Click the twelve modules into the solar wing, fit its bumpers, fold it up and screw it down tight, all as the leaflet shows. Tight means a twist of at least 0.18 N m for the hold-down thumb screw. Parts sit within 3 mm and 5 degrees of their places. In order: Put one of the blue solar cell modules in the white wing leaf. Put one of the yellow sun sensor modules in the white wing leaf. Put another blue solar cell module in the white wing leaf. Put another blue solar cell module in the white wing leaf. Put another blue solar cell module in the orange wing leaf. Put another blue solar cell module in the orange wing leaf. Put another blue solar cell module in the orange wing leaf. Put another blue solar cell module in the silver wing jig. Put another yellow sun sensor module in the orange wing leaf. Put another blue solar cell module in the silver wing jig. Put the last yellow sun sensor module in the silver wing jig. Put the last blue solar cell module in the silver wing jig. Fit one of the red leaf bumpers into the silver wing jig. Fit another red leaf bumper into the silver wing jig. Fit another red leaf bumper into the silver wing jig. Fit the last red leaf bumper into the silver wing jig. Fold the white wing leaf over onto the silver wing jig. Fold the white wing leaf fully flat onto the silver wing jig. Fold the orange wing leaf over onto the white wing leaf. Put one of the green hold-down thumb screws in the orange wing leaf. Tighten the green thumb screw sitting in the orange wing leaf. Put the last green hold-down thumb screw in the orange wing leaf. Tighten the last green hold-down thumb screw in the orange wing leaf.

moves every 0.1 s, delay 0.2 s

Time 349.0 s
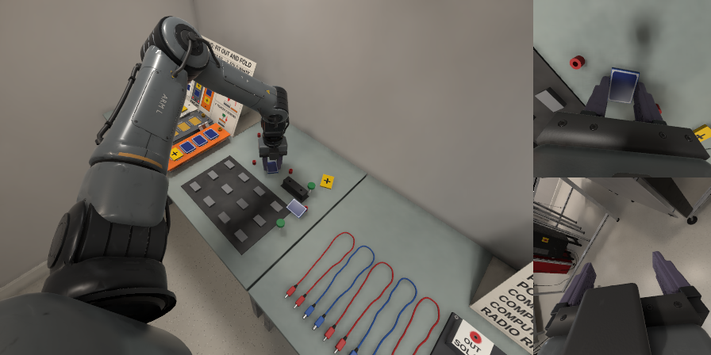C552 R382631123432559456487549586094e471604086 L506671396500600500599500512040e459552362 E572552

L500490500500500500497
L500479500
L497473502
L491472505500499500500
L478475510500496500500
L465481514499493500500
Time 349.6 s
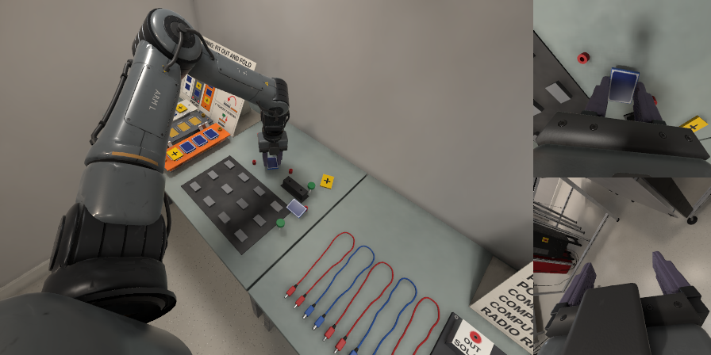C552 R382631123432559456487549586094e471604086 L505664396500600501599500511039e456549361 E572552

L457487518499491500500
L455491520500491500500
L454493521500490500500e479493494
L454493521500489501500
L453494521500489501500
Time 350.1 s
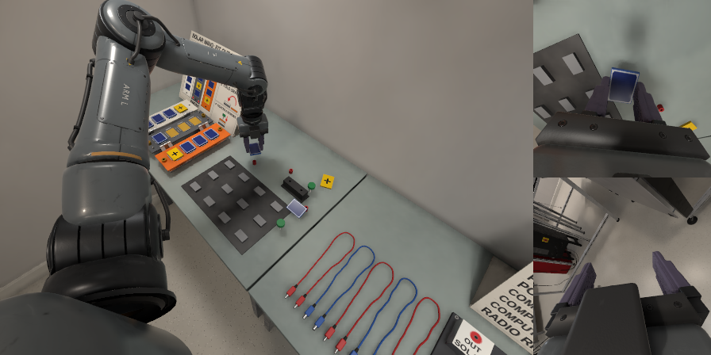C552 R382631123432559456487549586094e471604086 L487654404501600500597499524039e440545359 E572552

L453495521500490500500
L453497521500491500500
L454498521500491501500
L454499521500491500500
L453499521501492500500
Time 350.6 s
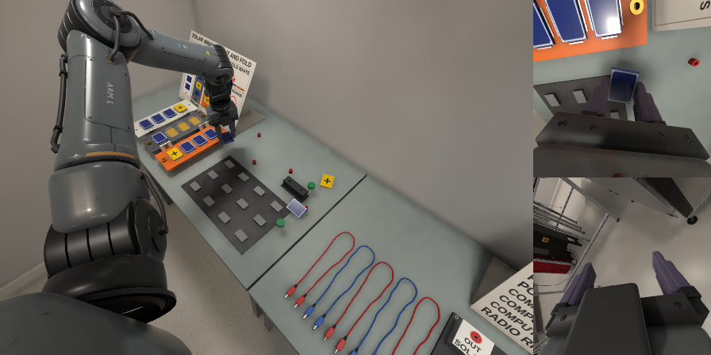C552 R382631122432559456487549586094e471603086 L461651416500600500590500543039e432543356 E572552

L454499521501493500500
L454500521500493500500
L454501521500492500500
L454501521500492501500
L455502520500492501500
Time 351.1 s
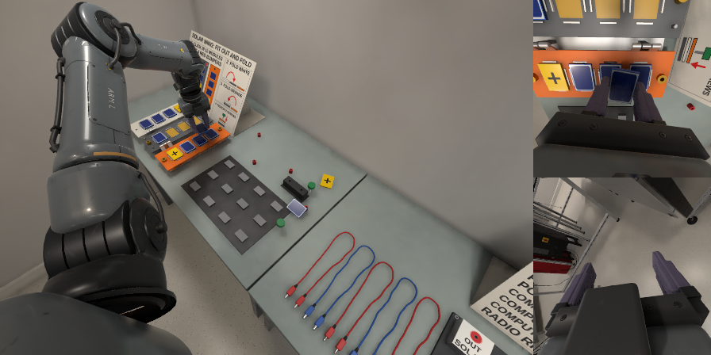C552 R382631122432559456487549586094e471603086 L436651428501600500583499556039e428547357 E572552

L458502519501493500500
L467501515501494500500
L478501511500495500500
L489501506
hold
